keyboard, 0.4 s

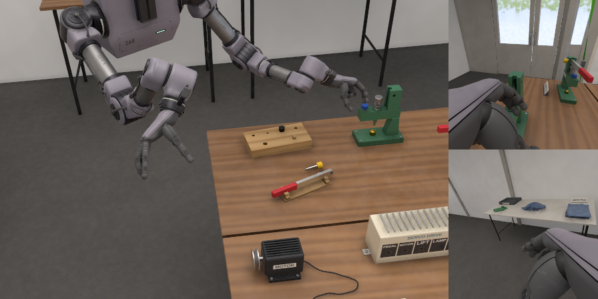R -171 833 994, 30 71 -63, -93 9 -35, 96, tips 15 -12 123, 26 105 124, 5 106 125, -16 106 122, -40 102 103. L 451 1107 1648, 40 79 -46, -81 8 -57, 60, tips 15 -12 124, 24 -86 125, 5 -86 125, -11 -40 66, -27 -38 59. Base. Camera 1330, -2 62 78, 100 4 0

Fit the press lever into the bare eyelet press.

L> a51 f30 s55 i13 e22 l2 x27 thumb 0 -8 0 index -1 10 0 middle 0 11 0
